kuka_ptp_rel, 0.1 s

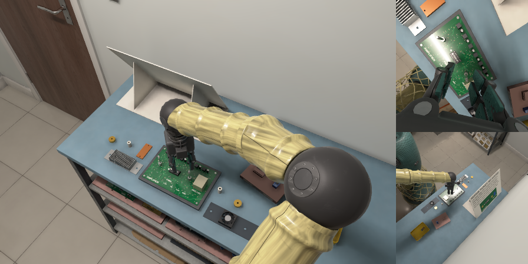R joints 143 25 37 112 -49 -58 29, 664 -110 107, 0 0 -100, 40 -92 0, 42. Torso joints 523. Base. Camera 129 -306 997, 59 15 -79, 22 -98 -3

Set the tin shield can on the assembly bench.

PTP_REL {A1 1.28, A2 -0.35, A3 -1.88, A4 0.57, A5 1.03, A6 0.93, A7 6.24}
